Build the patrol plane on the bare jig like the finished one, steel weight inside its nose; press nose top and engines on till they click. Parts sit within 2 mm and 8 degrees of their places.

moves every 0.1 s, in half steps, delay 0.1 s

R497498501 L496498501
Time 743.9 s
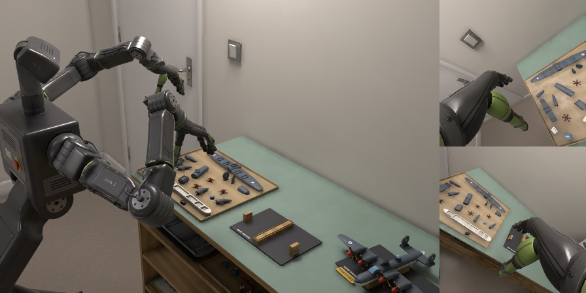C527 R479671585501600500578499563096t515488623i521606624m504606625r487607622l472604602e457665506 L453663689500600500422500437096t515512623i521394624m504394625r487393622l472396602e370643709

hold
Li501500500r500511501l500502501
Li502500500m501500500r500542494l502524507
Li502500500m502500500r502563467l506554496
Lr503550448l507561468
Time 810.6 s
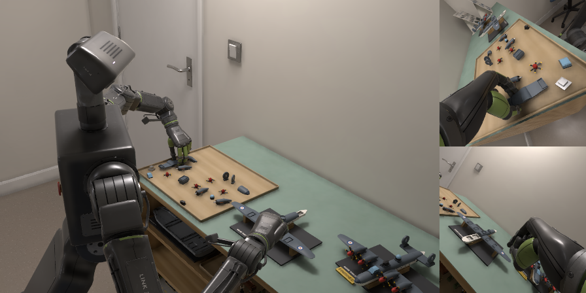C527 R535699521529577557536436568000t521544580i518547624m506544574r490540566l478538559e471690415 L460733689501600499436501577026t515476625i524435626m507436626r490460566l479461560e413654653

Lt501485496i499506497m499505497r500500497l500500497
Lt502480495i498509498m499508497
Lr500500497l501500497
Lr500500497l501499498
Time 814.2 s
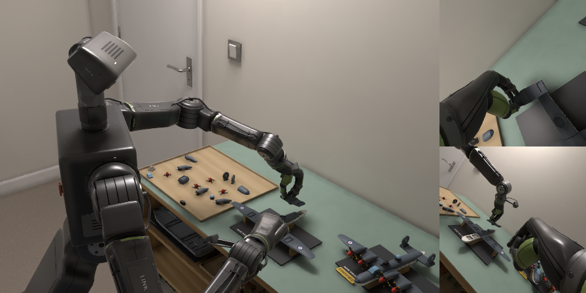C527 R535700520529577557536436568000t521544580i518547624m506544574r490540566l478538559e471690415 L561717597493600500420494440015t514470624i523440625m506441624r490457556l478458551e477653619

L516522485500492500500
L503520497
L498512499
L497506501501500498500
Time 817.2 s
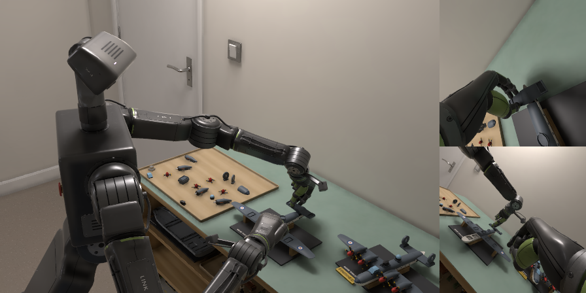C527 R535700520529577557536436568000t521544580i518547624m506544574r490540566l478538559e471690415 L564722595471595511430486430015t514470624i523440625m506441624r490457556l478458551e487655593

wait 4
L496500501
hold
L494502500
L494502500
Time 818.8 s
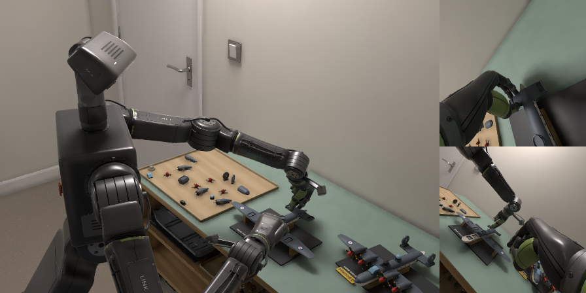C527 R535700520529577557536436568000t521544580i518547624m506544574r490540566l478538559e471690415 L564725595471595511430486429015t513470624i523440625m506441624r490457556l478458551e487657592

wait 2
Lt503486496i499506498m500504498r500500501l500500501
Lt502495498i500498499m501497500r500500503l501501503
Lt502506500i501490500m501489501r500502507l501502506
Lt501510500i501488500m500486501r500503508l501502507
Lt501512501i500490500m500489501r500502506
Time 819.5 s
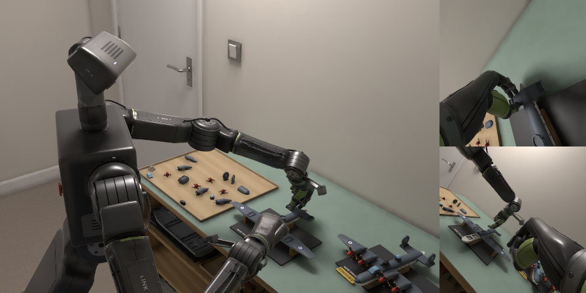C527 R535700520529577557536436568000t521544580i518547624m506544574r490540566l478538559e471690415 L564725595471595511430486430023t515472624i524434625m506434625r490458561l479460555e487657592

Lt500506500i500495500m500495500r500501503l500501503
Lt500502500r500500502
hold
hold
hold
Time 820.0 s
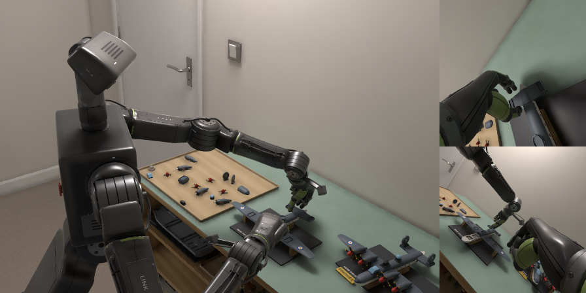C527 R535700520529577557536436568000t521544580i518547624m506544574r490540566l478538559e471690415 L564725595471595511430486430039t515480624i524427625m506426625r490460566l478461559e487657592

L495494502
L495488502
L494478504
L487466506500504500500
L473464516498510499500
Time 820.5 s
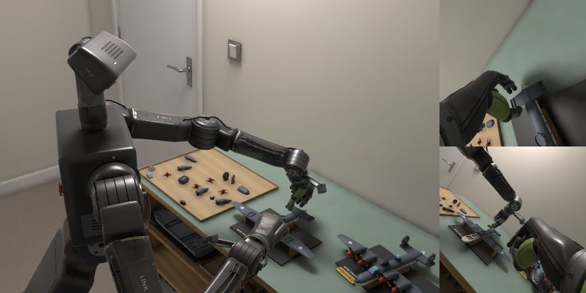C527 R535700520529577557536436568000t521544580i518547624m506544574r490540566l478538559e471690415 L563722595471595511430487430039t515480624i524427625m506426625r490460566l478461559e487655596

L454472526497518497500
L438482537498524495500e448482615
L420492545496532494500e430482623
L409496550493536495500
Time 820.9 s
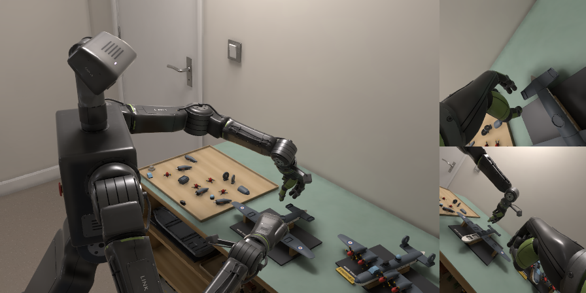C527 R535700520529577557536436568000t521544580i518547624m506544574r490540566l478538559e471690415 L554717601476596514420489441039t515480624i524427625m506426625r490460566l478461559e476651621

L396500558493542495500
L386500563492548493500
L377500568490550492500
L377498570489550494500
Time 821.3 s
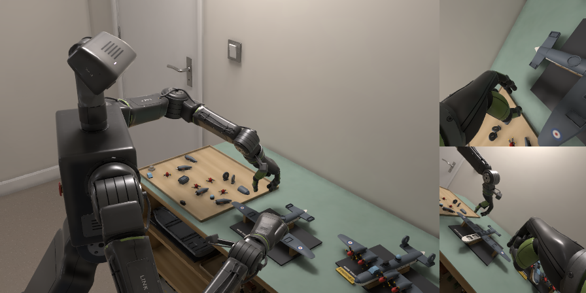C527 R535700520529577557536436568000t521544580i518547624m506544574r490540566l478538559e471690415 L535717613485598516407491466039t515480624i524427625m506426625r490460566l478461559e456650640

L377498570489550496500e336472559
L377498568489550496500
L388498563489548496500
L400500559490542498500
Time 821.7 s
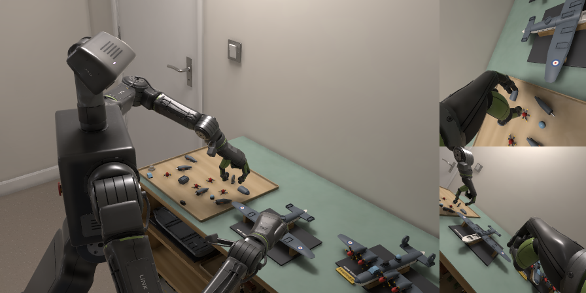C527 R535699521529577557535436568000t521544580i518547624m506544574r490540566l478538559e471690415 L506716630495599512400494507039t515480624i524427625m506426625r490460566l478461559e413644654

L409500556492538499500
L412500555492538499500
L412504555492538499500
L412508553492538499500
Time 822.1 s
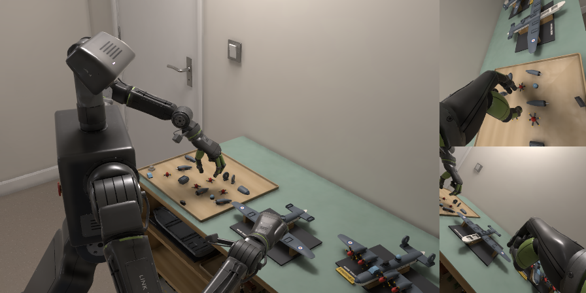C527 R535699521529577557536436568000t521544580i518547624m506544574r490540566l478538559e471690415 L487717642499600507406497535039t515480624i524427625m506426625r490460566l478461559e393641652

L416518550491538501500
L427526542493532502500
L449532528496524501500
L469530516497514501500
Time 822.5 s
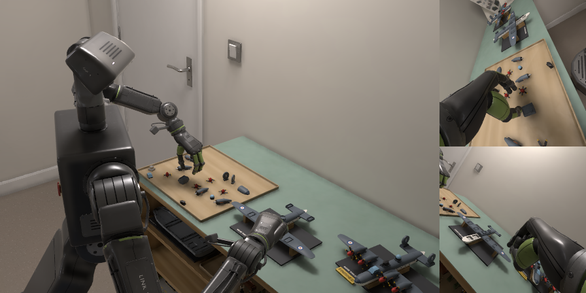C527 R535699521530577557535436568000t521544580i518547624m506544574r490540566l478538559e471690415 L471722652500600501418499557039t515480624i524427625m506426625r490460566l478461559e387641651

L487520506
L496510499500502500500
L499504497
hold
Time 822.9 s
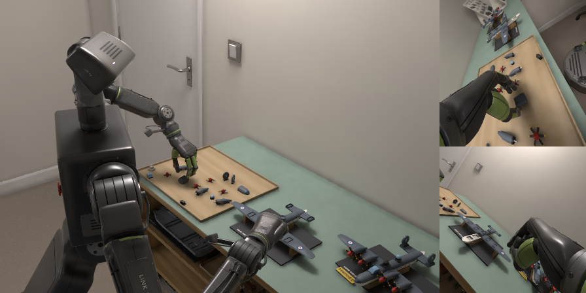C527 R535699521529577557536436568000t521544580i518547624m506544574r490540566l478538559e471690415 L468726653500600500420500560039t515480624i524427625m506426625r490460566l478461559e388641651

hold
hold
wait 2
L502496494
hold
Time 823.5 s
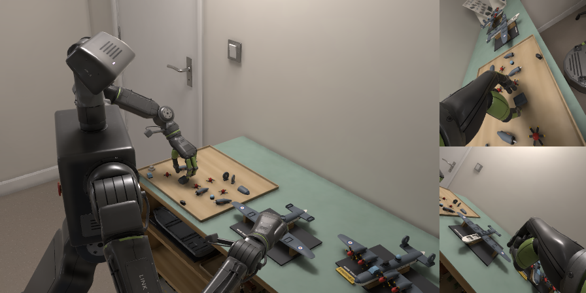C527 R535699521529577557536436568000t521544580i518547624m506544574r490540566l478538559e471690415 L468726653500600500420500560039t515480624i524427625m506426625r490460566l478461559e388641651

L501496496
hold
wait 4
L499502497
L499506497
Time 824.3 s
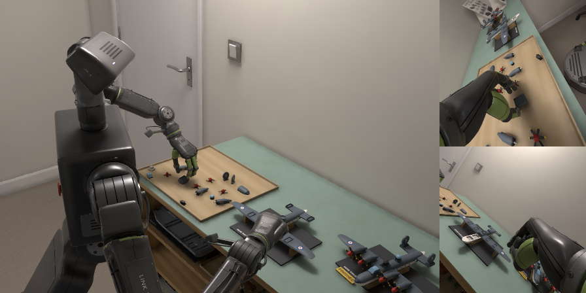C527 R535699521529577557536436568000t521544580i518547624m506544574r490540566l478538559e471690415 L468726653500600500420500561039t515480624i524427625m506426625r490460566l478461559e389641651

L498512499498502499500
L498516499
L499520497
L499520497
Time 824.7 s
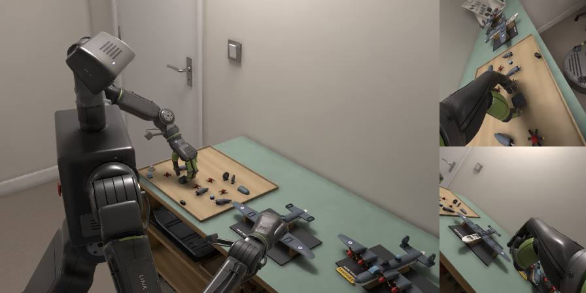C527 R535699521529577557536436568000t521544580i518547624m506544574r490540566l478538559e471690415 L468729653500600499421501561039t515480624i524427625m506426625r490460566l478461559e390642651

L499514497
L501508498
hold
hold
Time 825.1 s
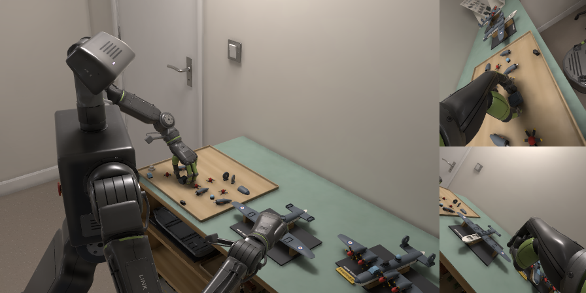C527 R535699521529577557536436568000t521544580i518547624m506544574r490540566l478538559e471690415 L468733653500600499421501561039t515480624i524427625m506426625r490460566l478461559e392642652

hold
Lt500495500i500505500m500505500
hold
Li500505500m500505500
Lt500496500i500505500m500505500
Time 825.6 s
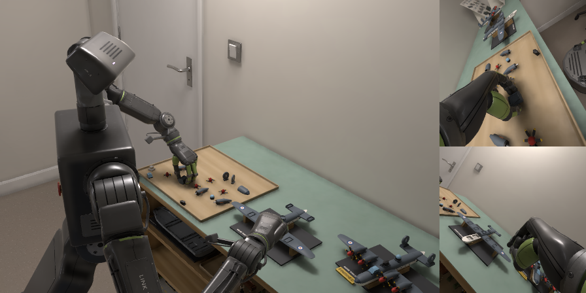C527 R535699521529577557536436568000t521544580i518547624m506544574r490540566l478538559e471690415 L468733653500600499421501561030t515476624i524431625m506431625r490460566l478461559e392642652

Li500505500m500505500
Lt500497500i500505500m500505500
Li500501500m500501500
Lt501490498i499503499m500503499r500500498l500499498
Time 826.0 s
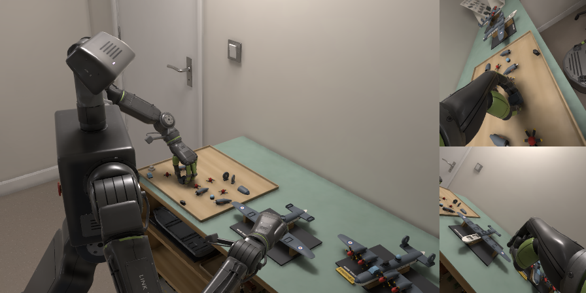C527 R535699521529577557536436568000t521544580i518547624m506544574r490540566l478538559e471690415 L468732653500600499421501561025t515475624i524435626m506435626r490460566l478461559e392642652

Lt502483496i499506498m499506497r500500497l501500497
Lt502483495i499507497r500500497l501499497
Lt501483495i499510497m500509496r500500497l501499498
Lm500509497r500500497l501500498
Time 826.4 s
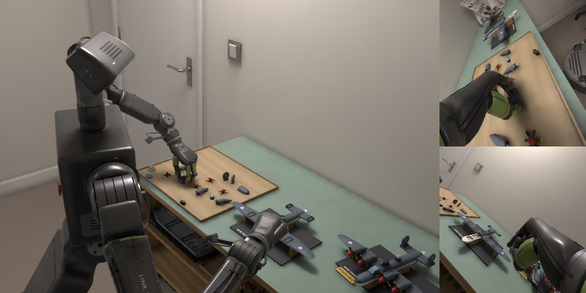C527 R535699521529577557536436568000t521544580i518547624m506544574r490540566l478538559e471690415 L468733653500600499421501561023t515473624i524435625m506435625r490460563l479460556e392642652

Lr500500497l500500498
Lr500500497l500500498
hold
L499494497r500499497l500499498
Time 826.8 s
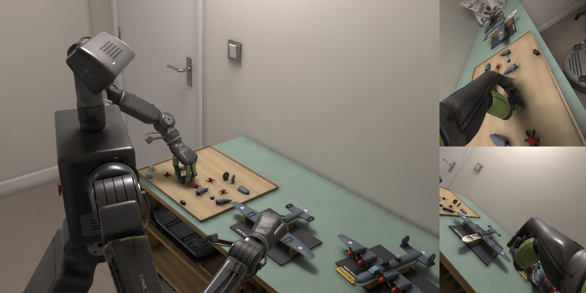C527 R535699521529577557536436568000t521544580i518547624m506544574r490540566l478538559e471690415 L468733653500600499421501561023t515473624i524435625m506435625r490460559l479460554e392642652

L499486497
L501472498
L502458494r499499499l500499499
L511446481
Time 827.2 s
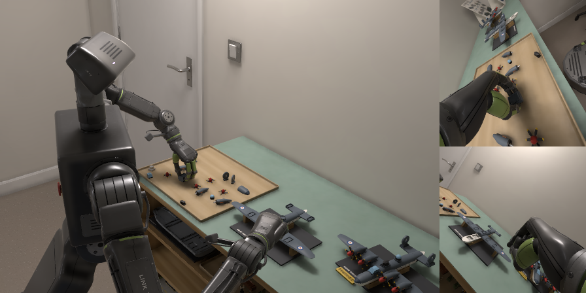C527 R535699521529577557536436568000t521544580i518547624m506544574r490540566l478538559e471690415 L469729653500600499421501561023t515473624i524435625m506435625r490459557l479459552e391642652

L524440462500502500500
L541446440500506500500i499509498r500499499l500500499
L557460421500508500500
L567476403500508500500
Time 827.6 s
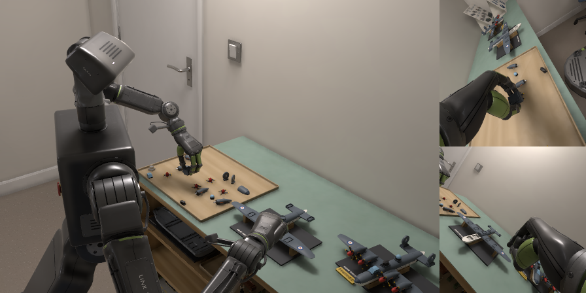C527 R535699521530577557535436568000t521544580i518547624m506544574r490540566l478538559e471690415 L476717641500600499423501564023t515473624i524435625m506435625r490458556l478458551e391641652

L572490394500508500500
L574496391500510500500e584508516
L574498391498510499500e594504511
L576496391501510498500
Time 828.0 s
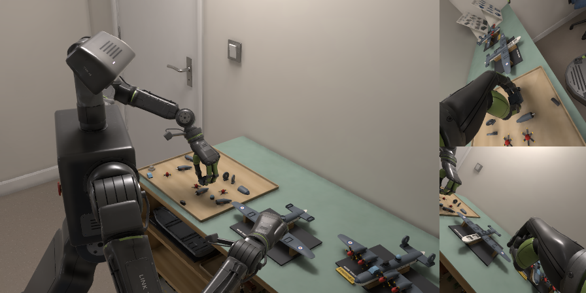C527 R535699521530577557536436568000t521544580i518547624m506544574r490540566l478538559e471689415 L492716618500600499428501569023t515473624i524435626m506435625r490458556l478458551e408643654

L574500391501510498500
L573496393501508498500
L573498393500508500500
L573496393498508499500e618502468
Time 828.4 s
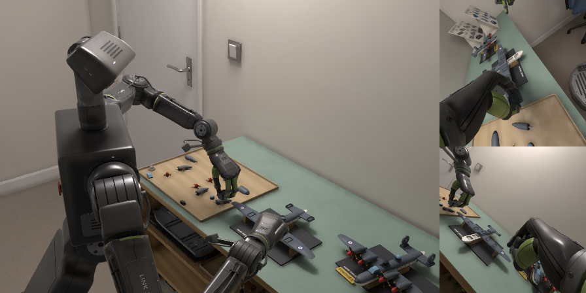C527 R535700521529577557536436568000t521544580i518547624m506544574r490540566l478538559e471690415 L508716595500600500433500574023t515473624i524435626m506435625r490458556l478458551e432646652

L573498393499510497500
L572498396501510498500
L567498399501508498500
L557502412501506498500
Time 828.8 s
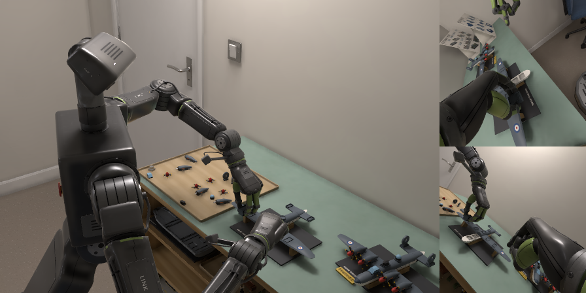C527 R535699520529577557536436568000t521544580i518547624m506544574r490540566l478538559e471690415 L522716575500600500438500578023t515473624i524435626m506435625r490458556l478458551e450646644

L547506430501506498500e565506449
L532514454
L515520476499502497500
L503522492
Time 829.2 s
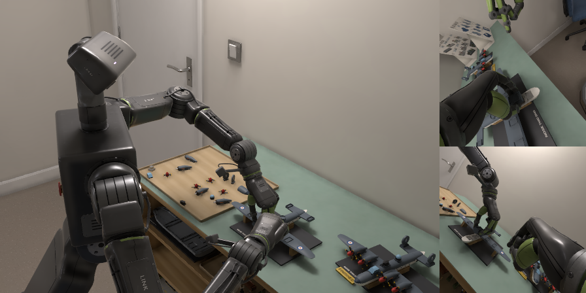C527 R535700520529577557536436568000t521544580i518547624m506544574r490540566l478538559e471690415 L532719561501600500440500580023t515473624i524435626m506435625r490458556l478458551e466649632

L498514499
L497506501
L497502501500500500500
hold
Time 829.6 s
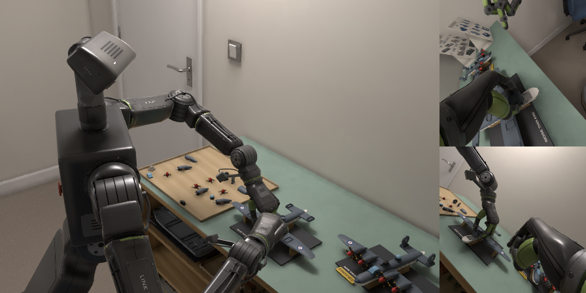C527 R535700520529577557536436568000t521544580i518547624m506544574r490540566l478538559e471690415 L532722561501600500441501580023t515473624i524435626m506435625r490458556l478458551e466651632

hold
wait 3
L496498505
hold
hold
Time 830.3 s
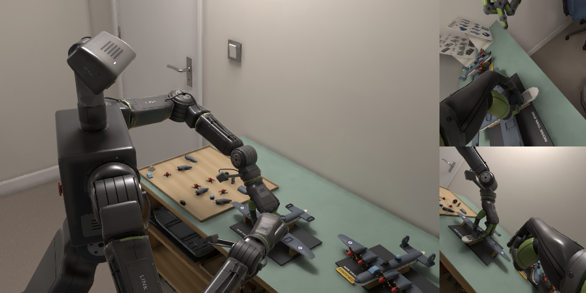C527 R535700520529577557536436568000t521544580i518547624m506544574r490540566l478538559e471690415 L532722561501600500441501580023t515473624i524435626m506435625r490458556l478458551e466651632

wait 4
L499500502
L502500505497498501500t503483495i498509497r500499500
L502500505497496501500
L502502505497496501500
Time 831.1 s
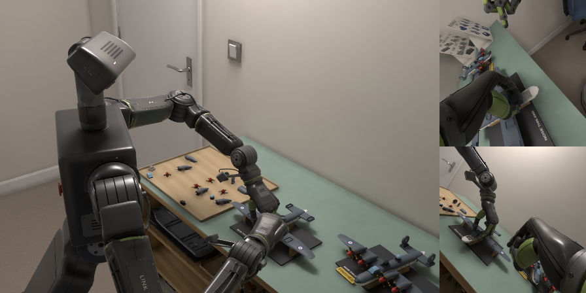C527 R535700520529577557536436568000t521544580i518547624m506544574r490540566l478538559e471690415 L532722562500600499440501580023t515473624i524435625m506435625r490458556l478458551e466651632

L501504503
L499504502
L497506501
L497506501t501483496
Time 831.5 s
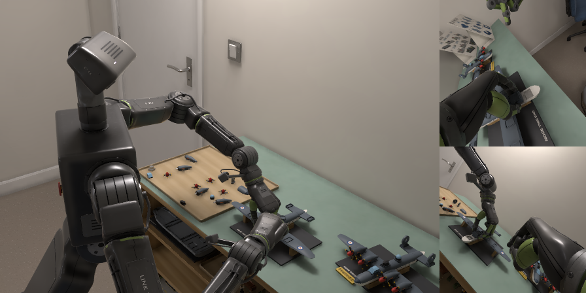C527 R535700520529577557536436568000t521544580i518547624m506544574r490540566l478538559e471690415 L533723562500600498439502579023t516473624i524435625m506435625r490457556l478458551e466652632

L497508501
L496508501
hold
hold
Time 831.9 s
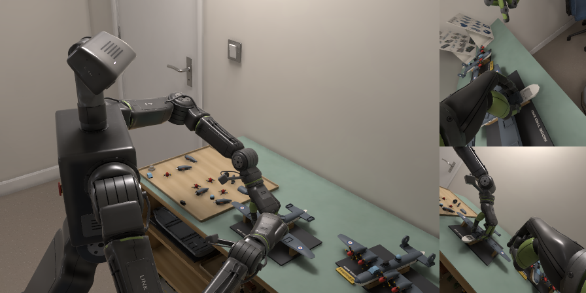C527 R535700520529577557536436568000t521544580i518547624m506544574r490540566l478538559e471690415 L533725562500600498439502579023t515473624i524435625m506435625r490457556l478458551e466653632

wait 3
Lt501491498i499505499m500504499
Lt501500500i500501500m500501500
Lt500502500i500498500m500498500
Lt500504500i500496500m500496500
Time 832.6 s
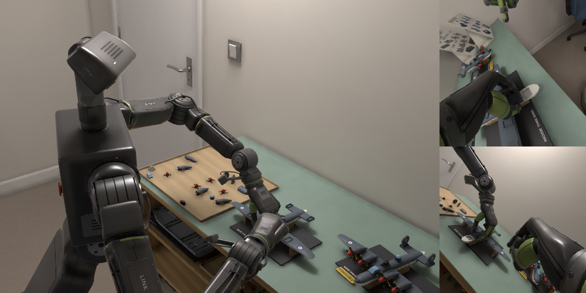C527 R535700520529577557536436568000t521544580i518547624m506544574r490540566l478538559e471690415 L532725562500600498439502579025t515475625i524435626m506435626r490457556l478458551e466653632

Lt500505500i500493500m500493500r500501502l500501501
Lm500494500r500500504l501503503
Lt500502500i500497500r500501504l501502505
Lm500499500r500502506
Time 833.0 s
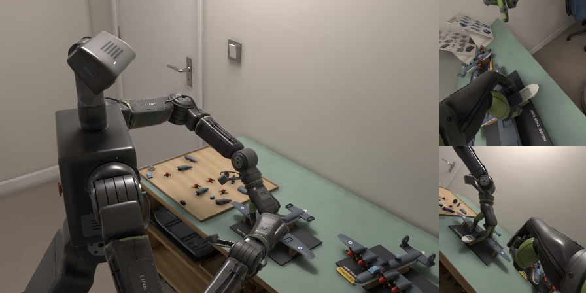C527 R535700520529577557536436568000t521544580i518547624m506544574r490540566l478538559e471690415 L532725562500600498439501579036t515479625i524428626m506428626r490458558l478460552e466653632

Lt500499500r500502505l500500502
Lr500501504l500499503
L498494499
L498486499r500500502l500500502
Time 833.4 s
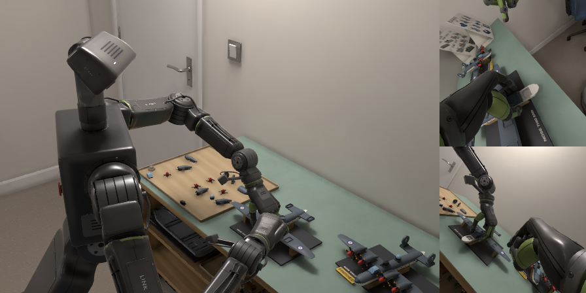C527 R535700520529577557536436568000t521544580i518547624m506544574r490540566l478538559e471690415 L532725562500600498439502579037t515479625i524428626m506427626r490460564l478461556e466653632

L498474499l500500501
L497464501l500500501
L497462501l501500501
L498468499
